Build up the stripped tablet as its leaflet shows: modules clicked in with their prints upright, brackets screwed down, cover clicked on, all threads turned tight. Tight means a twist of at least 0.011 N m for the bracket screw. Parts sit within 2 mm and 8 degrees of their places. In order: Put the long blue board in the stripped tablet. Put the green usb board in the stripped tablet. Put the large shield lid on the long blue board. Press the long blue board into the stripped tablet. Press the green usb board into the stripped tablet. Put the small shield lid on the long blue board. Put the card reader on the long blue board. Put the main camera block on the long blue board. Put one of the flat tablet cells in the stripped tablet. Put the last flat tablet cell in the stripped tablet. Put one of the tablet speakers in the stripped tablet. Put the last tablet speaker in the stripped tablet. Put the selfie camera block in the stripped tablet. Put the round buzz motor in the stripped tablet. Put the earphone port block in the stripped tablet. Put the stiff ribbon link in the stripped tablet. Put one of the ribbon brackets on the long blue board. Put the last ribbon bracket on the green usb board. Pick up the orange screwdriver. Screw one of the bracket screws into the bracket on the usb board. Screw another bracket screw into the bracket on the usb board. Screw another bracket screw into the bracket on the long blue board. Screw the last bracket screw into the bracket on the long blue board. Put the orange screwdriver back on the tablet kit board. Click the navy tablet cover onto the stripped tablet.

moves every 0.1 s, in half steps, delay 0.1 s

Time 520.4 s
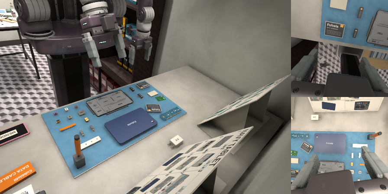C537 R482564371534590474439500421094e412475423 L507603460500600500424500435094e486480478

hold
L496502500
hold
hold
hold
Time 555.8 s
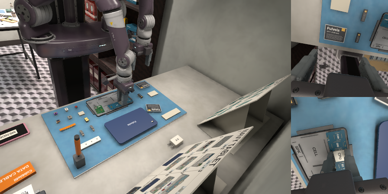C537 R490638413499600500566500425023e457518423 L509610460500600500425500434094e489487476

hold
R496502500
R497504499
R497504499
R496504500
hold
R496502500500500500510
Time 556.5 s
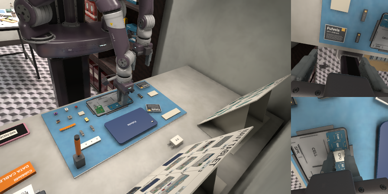C537 R490638413499600500566500425023e457519422 L509610460500600500425500434094e489487476

R496502500500500500505
hold
hold
hold
R496496500
R497492499
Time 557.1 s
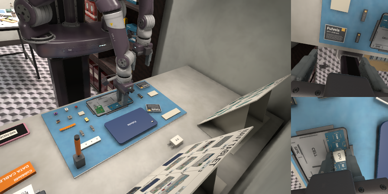C537 R490639413499600500566500425028e457519422 L509610460500600500425500434094e489487476

R497492499
hold
hold
hold
R497504502502498499500
R497508502
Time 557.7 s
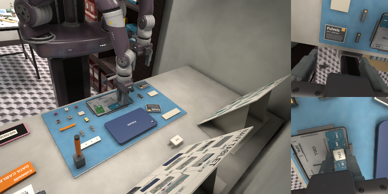C537 R490637413499600500566500425028e456518423 L509610460500600500425500434094e489487476

hold
R496504500
hold
hold
R497500499500500500492
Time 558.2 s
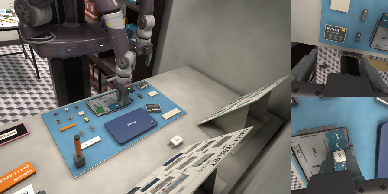C537 R490639413500600500566501425028e457519422 L509610460500600500425500434094e489487476

hold
hold
hold
hold
R497502502500500500496
hold
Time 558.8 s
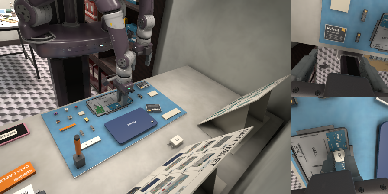C537 R490638413499600500566501425023e457519422 L509610460500600500425500434094e489487476

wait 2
R496506500
R496510500
R496516500
R496518500
R496518500
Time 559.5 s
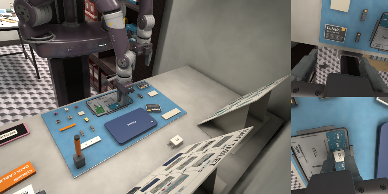C537 R490639413499600500566501425023e457519422 L508610460500600500425500434094e489487476

hold
hold
R496508500
R496502500500500500510
R496500500500500500505
hold
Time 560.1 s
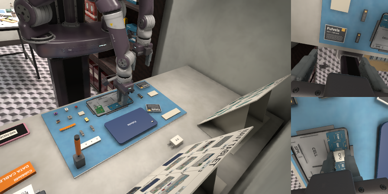C537 R490639413499600500566501425030e457519422 L509610460500600500425500434094e489487476

hold
hold
hold
R496500500500500500494
R492488498
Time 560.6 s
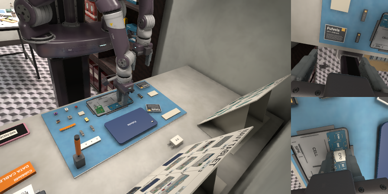C537 R490639413499600500566501425023e457519422 L509610460500600500425500434094e489487476

R484476494500502500500
R460480483499508498500
R434492471500512500500
R419498464500514500500
R415500460500516500500
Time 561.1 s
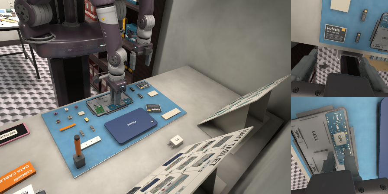C537 R480635408499600500562501421022e452514419 L509610460500600500425500434094e489487476

R421500463500514500500
R434500471500510500500
R454500480500508500500
R471500488
R485500495501502502500
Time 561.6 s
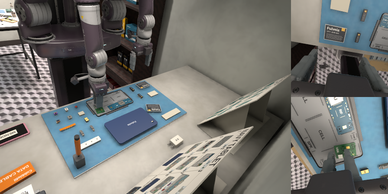C537 R464635401500600500553500415022e444510411 L509610460500600500425500434094e489487476

hold
hold
hold
R497510499500502500500
R497520499
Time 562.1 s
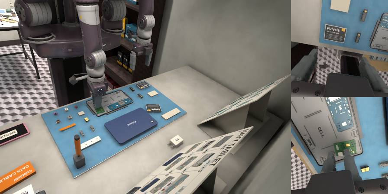C537 R463635400499600501552501415022e444510410 L509610460500600500425500434094e489487476

R497518499
R498512501499500498500
R497508502
hold
R496502500
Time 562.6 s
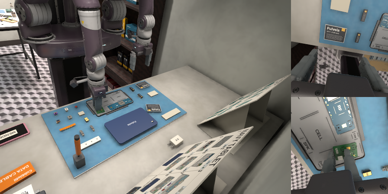C537 R463638400500600500552500414022e446513410 L509610460500600500425500434094e489487476

R496502500500500500487
hold
hold
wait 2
R497502499500500500497
hold
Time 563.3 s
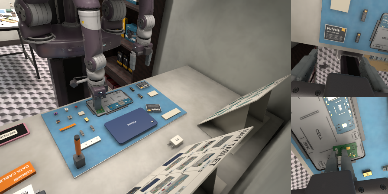C537 R463638400500600500552500414011e446513410 L509610460500600500425500434094e489487476

R497500499
hold
R497496495500492500500
R496494491500482500500
R497498488500478500500
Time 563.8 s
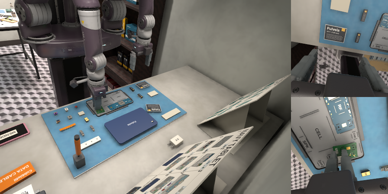C537 R463638399499600500555500417011e445513409 L509610460500600500425500434094e489487476

R499500487502478499500
hold
R496500498499496498500
hold
R498500501500500500500
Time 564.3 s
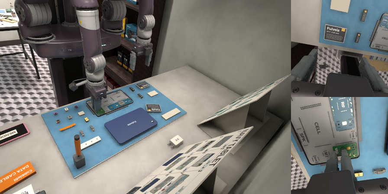C537 R463638397500600500565500424011e445513408 L509610460500600500425500434094e489487476

hold
hold
R496504500
R496506500
R497506499
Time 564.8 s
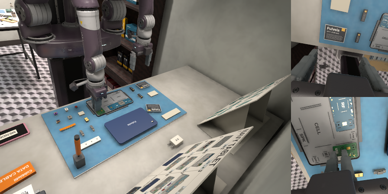C537 R463638397499600500565501424011e445513408 L509610460500600500425500434094e489487476

hold
hold
R497502502500500500505
hold
R497502499
hold
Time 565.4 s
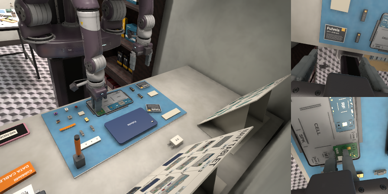C537 R463638397499600500565501424016e445513408 L509610460500600500425500434094e489487476

hold
hold
hold
R504498495
R512494492
R513494491
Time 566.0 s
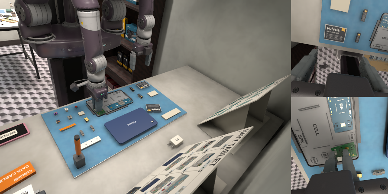C537 R464638397499600500565501424016e445513408 L509610460500600500425500434094e489487476

R512498492
R505500497
R500500500
hold
hold
R487500501500486500503
